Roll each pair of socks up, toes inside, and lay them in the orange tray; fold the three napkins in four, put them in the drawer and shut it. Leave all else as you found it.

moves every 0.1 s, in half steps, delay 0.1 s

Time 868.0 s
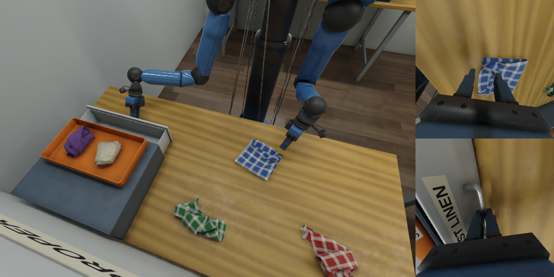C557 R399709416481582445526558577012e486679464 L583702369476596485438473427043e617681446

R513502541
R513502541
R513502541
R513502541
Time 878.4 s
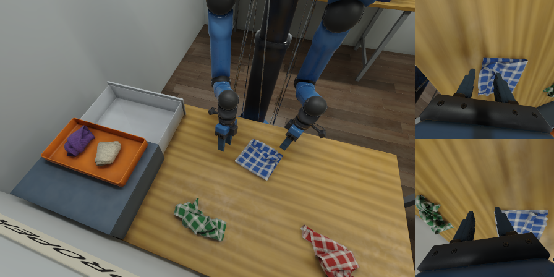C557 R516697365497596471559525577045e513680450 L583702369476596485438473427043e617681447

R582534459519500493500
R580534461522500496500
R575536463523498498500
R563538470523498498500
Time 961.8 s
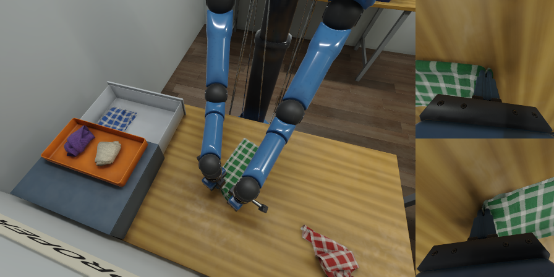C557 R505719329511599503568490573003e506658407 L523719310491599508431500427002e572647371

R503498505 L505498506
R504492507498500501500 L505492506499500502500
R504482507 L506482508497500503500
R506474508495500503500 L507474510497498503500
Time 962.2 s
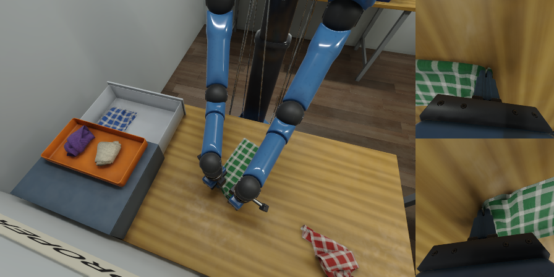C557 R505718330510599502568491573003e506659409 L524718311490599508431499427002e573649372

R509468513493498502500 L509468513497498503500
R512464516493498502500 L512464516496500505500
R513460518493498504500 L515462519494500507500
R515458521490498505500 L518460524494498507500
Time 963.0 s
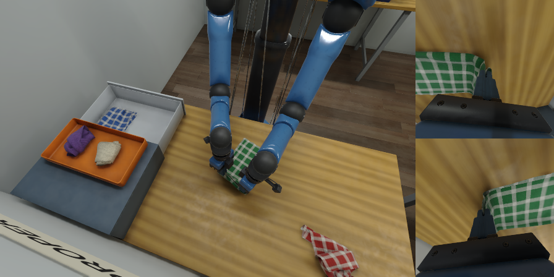C557 R511702339504599487566507575003e510669421 L531702321480598497434484426002e583665386

R530472540483496508500 L532474542489498509500
R532478542483496508500 L533480543489498509500
R532484542483496508500 L535484545488498511500
R533490545483496508500 L536490548488498511500
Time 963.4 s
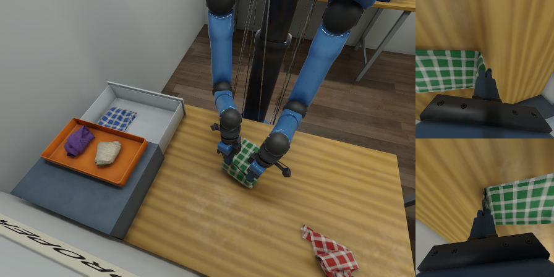C557 R518696348499597474563520575003e514675432 L538696330473595488437473427002e591673396

R535498545483496508500 L538498550488498511500
R535504545483498508500 L538504550490498512500
R534510547483498508500 L538510548490498512500
R533514545484496506500 L538514548489498509500
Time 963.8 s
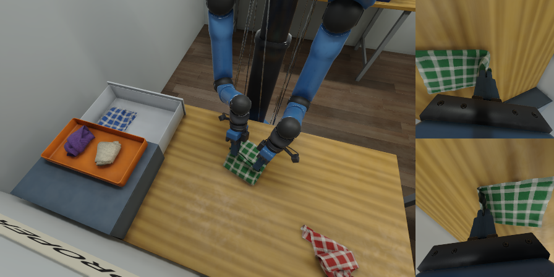C557 R525696358494592462560534573003e516680447 L546696341464591480441462429002e601680411

R533520545486496506500 L538520548489500509500
R533524545486498506500 L536524548491500510500
R532530542486498504500 L533530543491498508500
R529532537488496505500 L532534540492498506500
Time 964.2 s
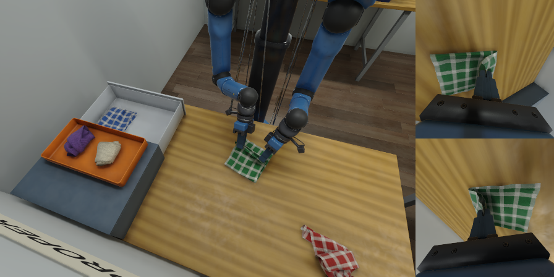C557 R533700368491587452556545570003e514683463 L554700351458587473445452432002e612683429

R526536534491496504500 L529536537494498507500
R524538532493498504500 L526536532494498507500
R519534526495500503500 L523534528
R515526521496500501500 L519528522497500503500
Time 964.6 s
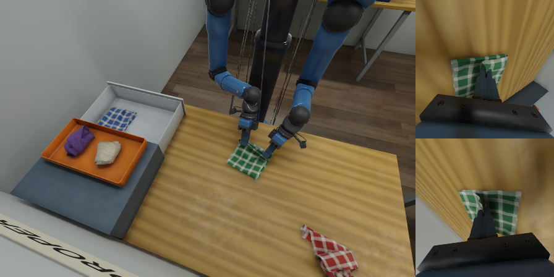C557 R538708375489583446553551567003e510683474 L560708359454583468448446434002e620681446

R511518513 L513518514498500501500
R506510508498498501500 L506510508
R501506504 L503506503
R499502502500500500500
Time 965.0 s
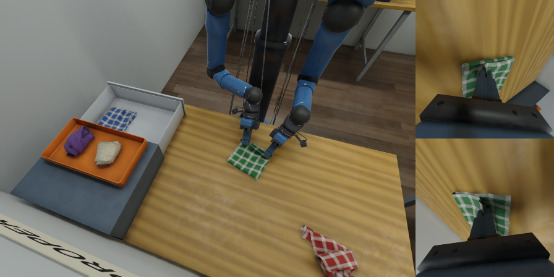C557 R540712378489582444553553567003e507682477 L563712362454582467448445434002e622680452

L500500500
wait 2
R501500502
R503502503 L502502501
R505506506 L503504503
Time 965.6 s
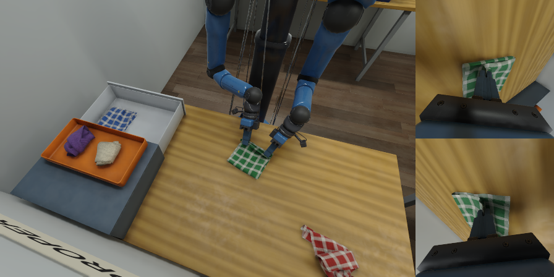C557 R540712378489582444553553567003e507682478 L563712362454582467448445434002e623680452

R507508510 L503506503
R509508511 L503506503
R509508511500500500510 L505506506499500502510
R505508510500500500505 L503506503499500502505
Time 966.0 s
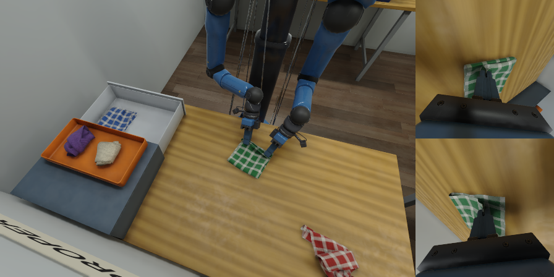C557 R542714379489582444553553566003e506682478 L563713363454583467448445434002e623679453

R504506507500500500511 L501504502500500500511
hold
R502498501502500499510 L501498502501500498519
R503498503 L503498503503500497500
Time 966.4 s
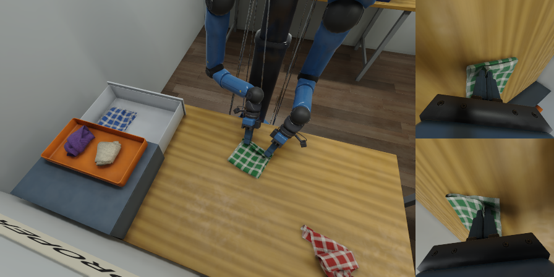C557 R543715381489582444553553566006e506682479 L564714364453582467449445434009e623679455

R505498506505500497522 L505498506503500497507
R506498508506500495500 L505496506505500497500
R507496506506500495507 L506496508506500495507
R506496508506500495500 L506496508506500493500
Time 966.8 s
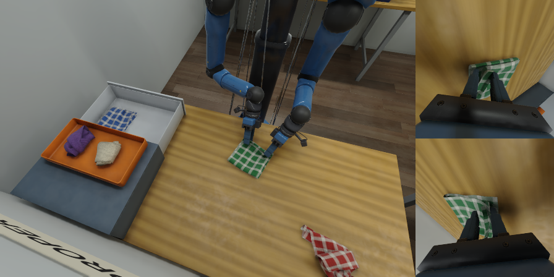C557 R544714382491584446554549568028e506682478 L565714365455584470447448433028e623679454

R506496508508500494507 L506498508508500494506
R507498510510500493500 L508498509510500495500
R509498511510500493506 L509498511510500493507
R509496511510500493500 L509498511511500491500
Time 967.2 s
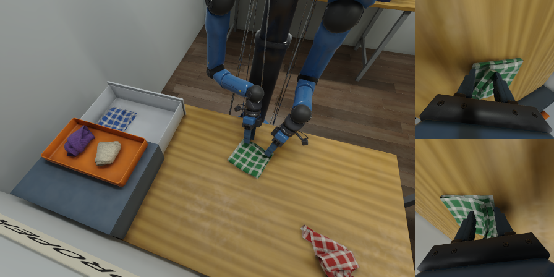C557 R545714384494587451556543571042e507682478 L566713366459588475445454430041e622680452

R509496511509500490504 L509496511511500491503
R507494510511500491500 L507494510511500491500
R505488510513500491500 L505490510511500491500
R507482506513500489500 L504482507511500491500
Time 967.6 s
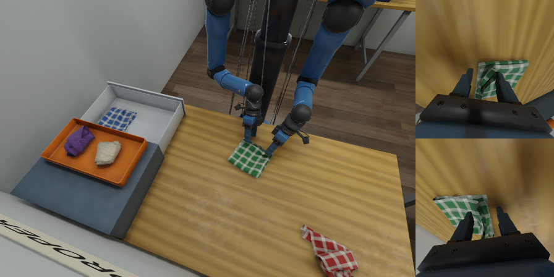C557 R547713386500591458559534574052e508682476 L568712369465592482442464427051e621681449

R503476503513500489497 L503476505513500489497
R501472498513500491500 L501472498511500491500
R495468494513500491500 L496470493508498494500
R492466491511500491493 L492472491501498498494
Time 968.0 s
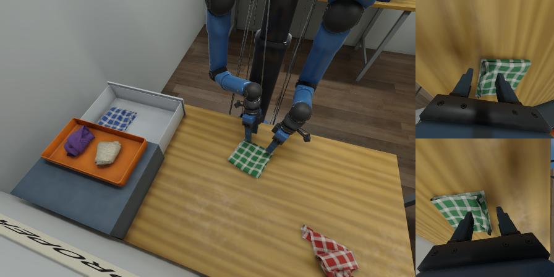C557 R548708387507594468561521576052e511683472 L569707370472595490440474424051e618682442

R491470489511500491500 L491474489495496503496
R494478492508500494500 L494478492495496503500
R497484495505500497500 L497486495498498501500
R499492498502500499500 L499494498498500501500
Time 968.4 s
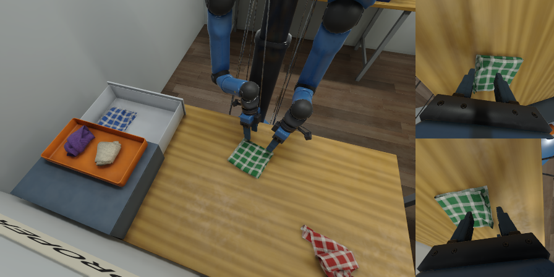C557 R546702385513596475562512578052e513683466 L567702368472595488442473423044e616683438

L498498499
hold
hold
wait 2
R499500496 L504498495
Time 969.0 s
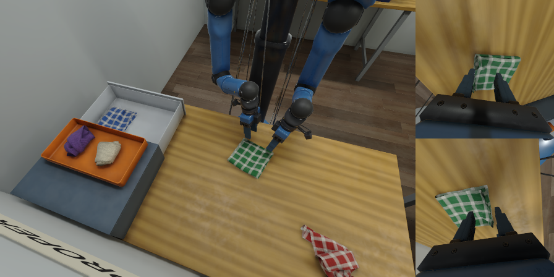C557 R546701385514596476562510578045e514683464 L567701367471595487443472423044e616683438

R498500491502500501500 L508498488499498498500
R497500482 L512496479497496495500
R493502473502500499500 L516494467493494494497
R493502467 L523490455491494493500
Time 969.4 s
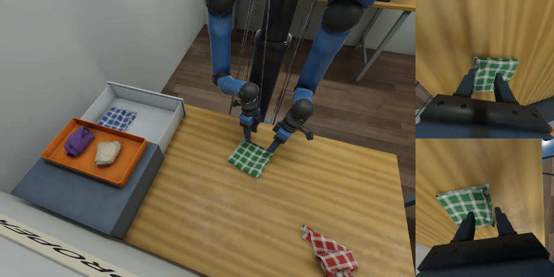C557 R546701383514596477562510578045e514683462 L568700365473595486443472422044e615683436

R492502464 L528490448490492493500
R492500462502502501500 L531488444488490490495
R492500462502502499503 L531488442489492488500
R493500460502500499500 L532488440489492487500
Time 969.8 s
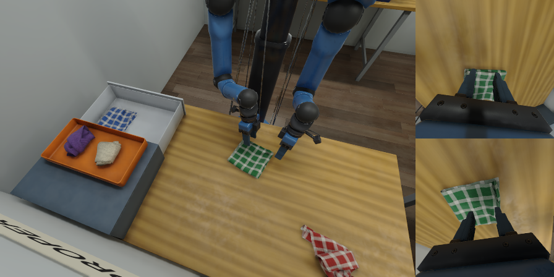C557 R544701375514597479562508578045e516682456 L574698354480595477446470421039e613683431

R491502460504500501500 L531488442492492485497
R492502462 L527490441494492486500
R492502462504502501500 L523494440494492486500
R492502462504502501500 L518500438496492484500
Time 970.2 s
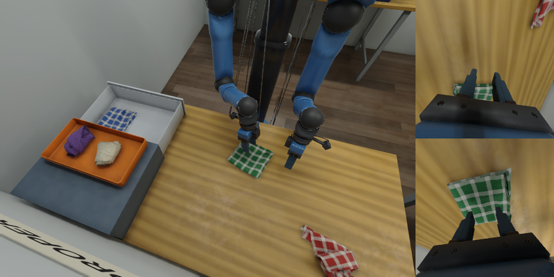C557 R542702366514597481562506578048e517680447 L581696341491595471448470420036e609682422

R492502464504500501500 L512504437500494485500
R489506468506500502503 L506508435504494487500
R488512469508500502500 L502512434506494485500
R489520474509500505500 L500514435508492486500
